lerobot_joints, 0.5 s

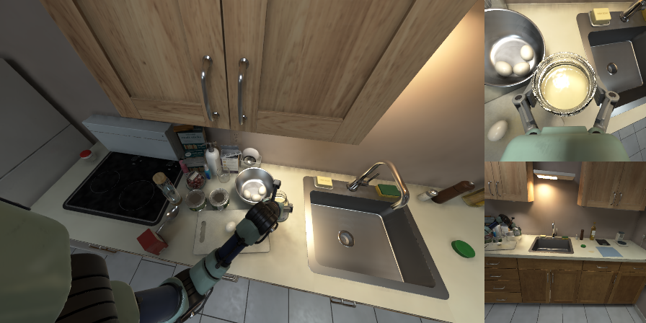R joints -48 1 120 8 -80 148, 293 370 186, 33 57 -75, 94 -23 24, 83. Torso joints 540. Base. Camera 188 74 825, -10 60 -79, 99 16 0
{"j1.pos": -47.7, "j2.pos": 0.6, "j3.pos": 119.9, "j4.pos": 8.2, "j5.pos": -79.8, "j6.pos": 147.8, "grip.pos": 86, "t1.pos": 539.9, "forward.pos": 0.0, "left.pos": 0.0, "turn_left.pos": 0.0}

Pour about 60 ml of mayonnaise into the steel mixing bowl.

{"j1.pos": -63.8, "j2.pos": 6.6, "j3.pos": 114.2, "j4.pos": -14.4, "j5.pos": -82.6, "j6.pos": 146.1, "grip.pos": 60, "t1.pos": 540.1, "forward.pos": 0.0, "left.pos": 0.0, "turn_left.pos": 0.0}
